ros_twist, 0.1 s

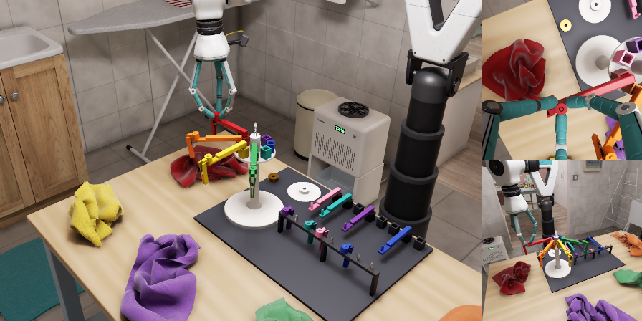R 545 -299 228, -1 7 -100, 83 56 4, 12, tips 0 -12 199, 10 6 199, -12 6 199. Base. Camera 1308 514 803, -61 -58 -54, -69 72 0

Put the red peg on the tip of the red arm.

twist: {linear: {x: 0.000, y: -0.006, z: -0.003}, angular: {x: 0.03, y: -0.01, z: 0.01}}
gripper: {position: 0.000}
thumb: {thumb_x: 0.000, thumb_y: 0.000, thumb_z: 0.000}
index: {index_x: 0.016, index_y: -0.009, index_z: 0.007}
middle: {middle_x: 0.000, middle_y: 0.000, middle_z: 0.000}
cmd_vel: {linear: {x: 0.000, y: 0.000}, angular: {z: 0.00}}
